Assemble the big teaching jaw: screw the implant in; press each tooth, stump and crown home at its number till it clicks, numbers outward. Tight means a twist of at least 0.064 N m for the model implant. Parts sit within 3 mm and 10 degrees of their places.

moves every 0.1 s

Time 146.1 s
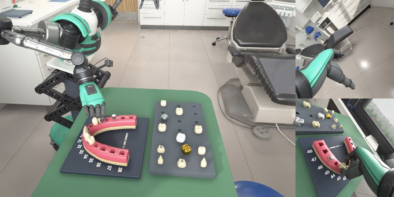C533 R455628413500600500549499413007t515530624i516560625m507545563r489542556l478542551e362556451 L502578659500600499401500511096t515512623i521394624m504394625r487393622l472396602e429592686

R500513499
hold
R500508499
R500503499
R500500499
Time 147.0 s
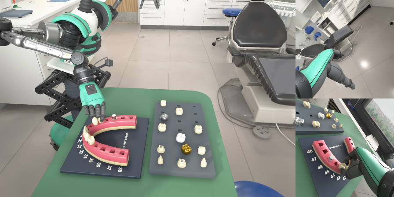C533 R455628413500600500549500413007t515530624i516560625m507545563r489542556l478542551e361557451 L503578659500600499401500511096t515512623i521394624m504394625r487393622l472396602e429592686

hold
Rt501515495i502486495
Rt500505499i501495499
Rt500499500i500501500
Rt500499500i500501500
Rt500499500i499502500
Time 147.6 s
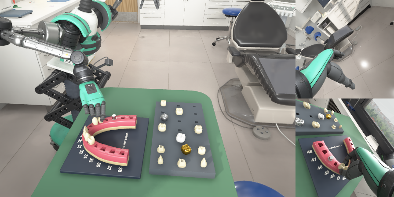C533 R455627413500600500549500413011t515527624i516562625m507545563r489542556l478542551e361557451 L503578659500600499401500511096t515512623i521394624m504394625r487393622l472396602e429592686

Rt501498500i500503500
Rt500495500i500506500m500500502r500499501l500499501
Rt500494500i500508500m500499505r501497503l500500503
Rt500496500m500499504r500499506l500499504
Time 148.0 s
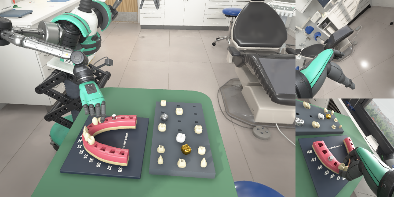C533 R455627413500600500549500413018t515523625i515568625m507544565r490541558l478541552e361557451 L503578659500600499401500511096t515512623i521394624m504394625r487393622l472396602e429592686

Ri500504500m500499507r500499505l501497504
Rm500500506l501498504
Rm500500505r500500502l501499504
R500498500r500500502
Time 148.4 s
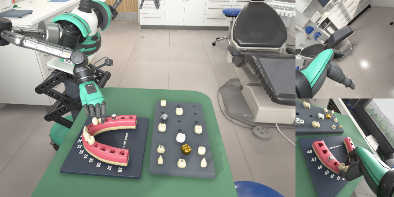C533 R455627413500600500549500413021t515521625i515572625m507543573r490540563l479539558e361557451 L503578659500600499401500511096t515512623i521394624m504394625r487393622l472396602e429592686

R500492500r500500502
R501484501500499500500r500500502
R511480507500495500500
R522480513500489500500
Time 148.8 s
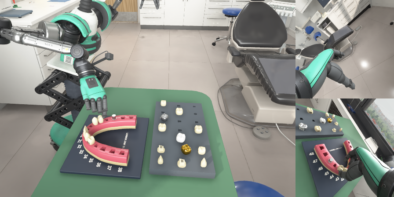C533 R458621415500600500553500415021t515521625i515572625m507543574r490540565l479539559e361556452 L503578659500600499401500511096t515512623i521394624m504394625r487393622l472396602e429592686

R534487520500484500500
R542493525500482500500
R546498529500480500500
R547500529500480500500
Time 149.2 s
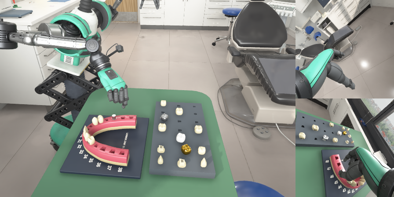C533 R473618423499600500571500429021t515521625i515572625m507543574r490540565l479539559e370559444 L503578659500600499401500511096t515512623i521394624m504394625r487393622l472396602e429592686

R547501528500480499500
R547503528500480499500
R546504528500480499500
R546505529500480500500
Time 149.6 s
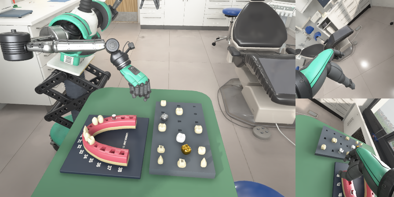C533 R494619436500600500589500455021t515521625i515572625m507543574r490540566l479539559e385566436 L503578659500600499401500511096t515512623i521394624m504394625r487393622l472396602e429592686

R546507529500480500500
R545510528500480499500
R541513525500482499500
R534514521500484499500
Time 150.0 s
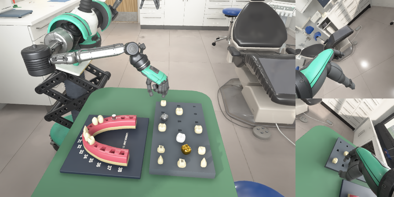C533 R512624447499600500598501481021t515521625i515572625m507543574r490540566l479539559e403578431 L503578659500600499401500511096t515512623i521394624m504394625r487393622l472396602e429592686

R523514514500488499500
R513513508500492499500
R505508503500496500500
hold
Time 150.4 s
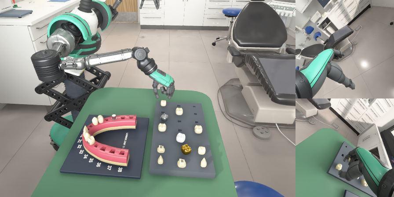C533 R517628450499600500600501491021t515521625i515572625m507543574r490540566l479539559e410583431 L503578659500600499401500511096t515512623i521394624m504394625r487393622l472396602e429592686

hold
R500500500500500499500
hold
hold
R500503500
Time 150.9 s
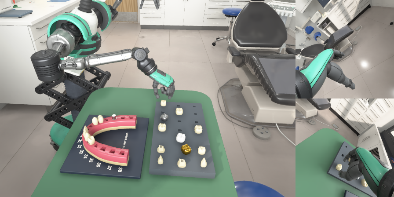C533 R517629450500600500600500491021t515521625i515572625m507543574r490540566l479539559e410583431 L503578659500600499401500511096t515512623i521394624m504394625r487393622l472396602e429592686

R500507500
R500511500
R500512500
R500511500
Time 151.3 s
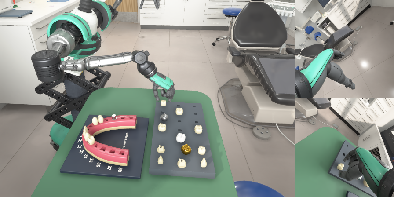C533 R517632450500600500600500491021t515521625i515572625m507543574r490540566l479539559e410583431 L503578659500600499401500511096t515512623i521394624m504394625r487393622l472396602e429592686

R500508500
R500504500
hold
hold
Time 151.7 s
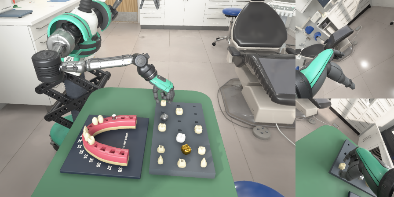C533 R517635450500600500600500491021t515521625i515572625m507543574r490540566l479539559e410584431 L503578659500600499401500511096t515512623i521394624m504394625r487393622l472396602e429592686

Rt500503500i500498500
Rt500506500i500496500
hold
Rt500505500i500496500
Rt500505500i500496500
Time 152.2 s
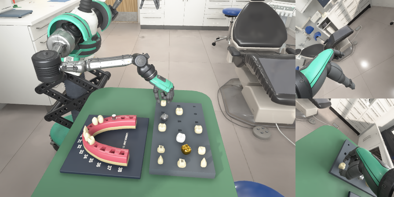C533 R517635450500600500600500491013t515527625i516568625m507543574r490540566l479539559e410584431 L503578659500600499401500511096t515512623i521394624m504394625r487393622l472396602e429592686

Rt500504500i500496500
Rt500504500i500496500
Rt500499500i500496500
Rt500504499i500497499
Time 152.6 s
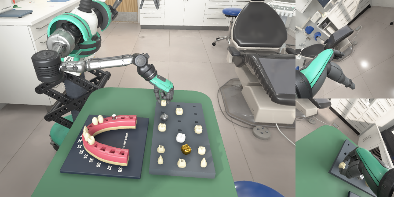C533 R517635450500600500600500491009t515529625i515564626m507543574r490540566l479539559e410584431 L503578659500600499401500511096t515512623i521394624m504394625r487393622l472396602e429592686

Rt500513496i501490497m500500498r500501498l500501498
Rt501521493i502484494m500500497r500500497l501500497
Rt502521493i503482494m500500497r500500497l501500497
Ri503481493m500500497r500500497l501500498
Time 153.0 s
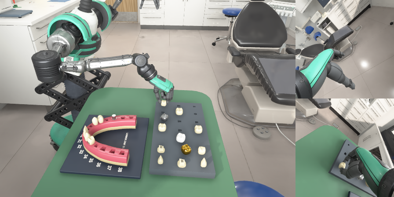C533 R517635450500600500600500491006t515532624i515563625m507543571r490540563l479539557e410584431 L503578659500600499401500511096t515512623i521394624m504394625r487393622l472396602e429592686

R500498500m500500497r500500497l500500498
R501496500m500500497l500500498
R501490500m500500497r500501497l500500498
R500483500500501500500
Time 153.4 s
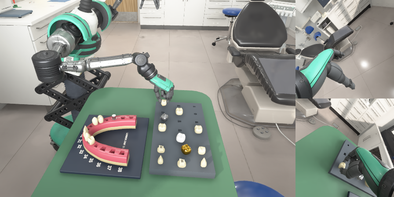C533 R517634450500600500600500491006t515532624i515563625m507544568r490540560l479539554e410584431 L503578659500600499401500511096t515512623i521394624m504394625r487393622l472396602e429592686

R498472499500505500500m500500497r500501497l500501498
R494465497500510500500
R487462492500515500500
R478465487500518500500m500501498r500501499l500501499
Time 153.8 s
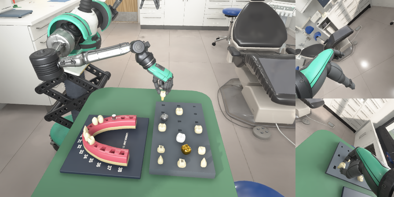C533 R515620449500600500598500478006t515532624i515563625m507544564r490541557l478540552e409581431 L503578659500600499401500511096t515512623i521394624m504394625r487393622l472396602e429592686

R471471483500519500500
R466478480500519501500
R463487477500519501500r499501499l500501499e469482504
R462493476500519500500e464485506
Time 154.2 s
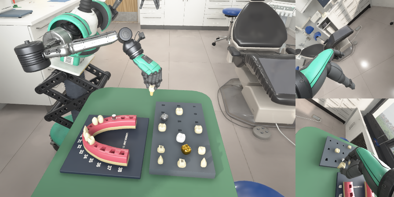C533 R504611442500600500590500456007t515532624i515563625m507545563r490542556l478541551e397574432 L503578659500600499401500511096t515512623i521394624m504394625r487393622l472396602e429592686

R461497476500520500500e464485508
R461499476500519501500e466484510
R461500476500519501500e468482513
R461501476500519501500e469485514
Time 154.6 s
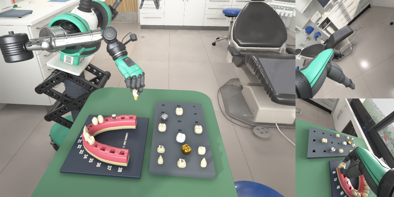C533 R486610431501600500572500431007t515532624i515563625m507545563r489543556l478542551e382567436 L503578659500600499401500511096t515512623i521394624m504394625r487393622l472396602e429592686

R461500476500519501500
R461499476500519500500
R461501476500520500500
R463504477500519500500
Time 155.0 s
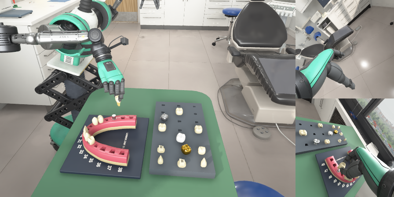C533 R472610422501600500554499416007t515532624i515563625m507545563r489543556l478542551e370562443 L503578659500600499401500511096t515512623i521394624m504394625r487393622l472396602e429592686

R469512481500516501500
R477518487500512501500
R488520493500507501500
R496518497
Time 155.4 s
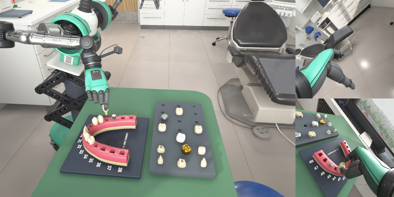C533 R460617415500600500535500406007t515532624i515563625m507545563r489543556l478542551e366559447 L503578659500600499401500511096t515512623i521394624m504394625r487393622l472396602e429592686

R500511500
hold
hold
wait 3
R501499500
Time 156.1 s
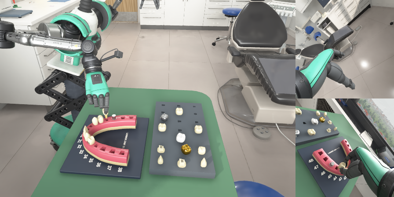C533 R460619415500600500534500406007t515532624i515563625m507545563r489543556l478542551e366559447 L503578659500600499401500511096t515512623i521394624m504394625r487393622l472396602e429592686

hold
hold
hold
R499504500500498500500
R499508500500496500500
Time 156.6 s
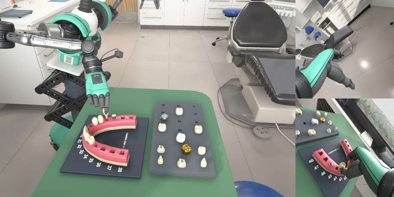C533 R460620415500600500535500406007t515532624i515563625m507545563r489543556l478542551e366559447 L503578659500600499401500511096t515512623i521394624m504394625r487393622l472396602e429592686

R500509501
R500507501
R500505500
R500504500
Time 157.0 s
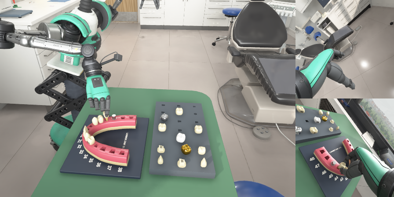C533 R460623415500600500538500407007t515532624i515563625m507545563r489543556l478542551e366559447 L503578659500600499401500511096t515512623i521394624m504394625r487393622l472396602e429592686

R500503500
hold
hold
hold
R499503500
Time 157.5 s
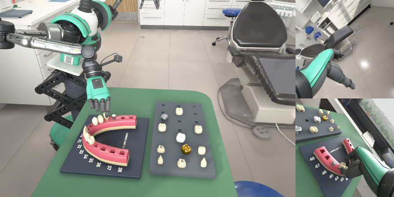C533 R460624415500600500538500407007t515532624i515563625m507545563r489543556l478542551e366559447 L503578659500600499401500511096t515512623i521394624m504394625r487393622l472396602e429592686

R499507500
R500510500e500504498
R500510501500499500500
R500510501
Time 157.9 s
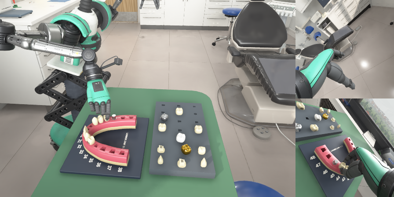C533 R460627416500600500538500408007t515532624i515563625m507545563r489543556l478542551e367560446 L503578659500600499401500511096t515512623i521394624m504394625r487393622l472396602e429592686

R499509500
R500512500
R500514499
R500513499
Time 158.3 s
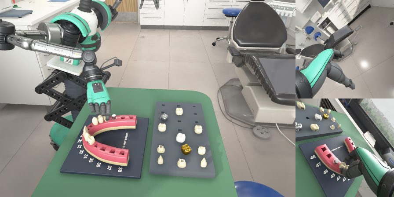C533 R460628416501600499538499408007t515531624i515562624m507545563r489543556l478542551e367560446 L502578659500600499401500511096t515512623i521394624m504394625r487393622l472396602e429592686

hold
R500509499
R500504500
R500500500
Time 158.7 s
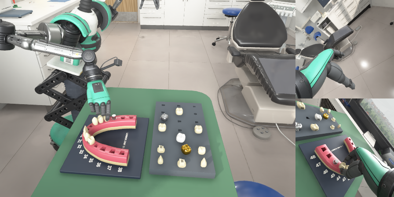C533 R460628416500600500538500408007t515531624i515562624m507545563r489543556l478542551e367560446 L503578659500600499401500511096t515512623i521394624m504394625r487393622l472396602e429592686

R500497500
R500497500
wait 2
Rt501516495i502487496
Rt501505499i501495499
Rt500499500i500501500
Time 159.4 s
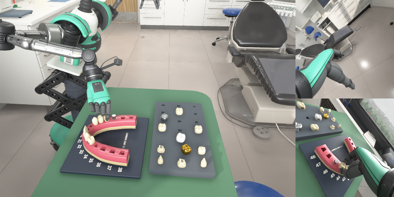C533 R460628416500600500538500408008t515531624i515563625m507545563r489543556l478542551e367560446 L503578659500600499401500511096t515512623i521394624m504394625r487393622l472396602e429592686

Rt500499500i500501500
Rt500499500i500502500
Rt500498500i500502500
Rt500493500i500505500m500500502r500499502l500499501
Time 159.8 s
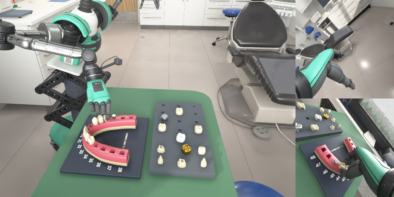C533 R460627416500600500538500408011t515528625i515565625m507545563r489543556l478542551e367560446 L503578659500600499401500511096t515512623i521394624m504394625r487393622l472396602e429592686

Rt500490500i500509500m500499506r501497503l501497503
Rr500499506l501498505
Rm499500506r500499504l501499503
Rm499500506l500501504
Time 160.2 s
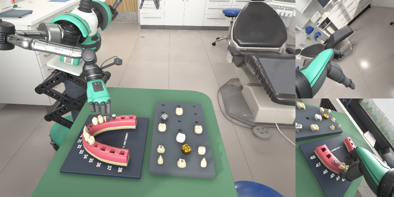C533 R460627416500600500538500408025t515519625i515574625m507544569r490541561l478540555e367560446 L503578659500600499401500511096t515512623i521394624m504394625r487393622l472396602e429592686

Rr500500502l500500503
R500498500r500500502
R500492500m500500501r500500502l500500502
R501484500r500500502l501500501
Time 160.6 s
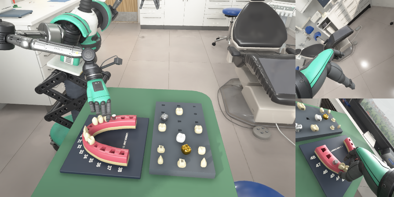C533 R460626416500600500538500408025t515518625i515574625m506543574r490540563l478540558e366560446 L503578659500600499401500511096t515512623i521394624m504394625r487393622l472396602e429592686

R510480503500495500500r500500502
R522479506500490500500r500500502l501499501
R535485509500485500500
R544493512500482500500
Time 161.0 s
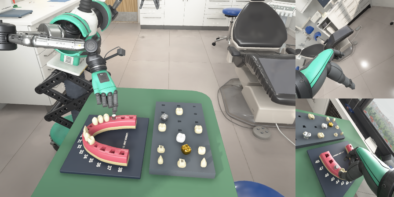C533 R466619417500600500547500411025t515518625i515574625m506543574r490540565l479539559e370561444 L503578659500600499401500511096t515512623i521394624m504394625r487393622l472396602e429592686

R548498513500480500500
R548500513500480500500e534519481
R548500513500480499500
R548500513500480499500
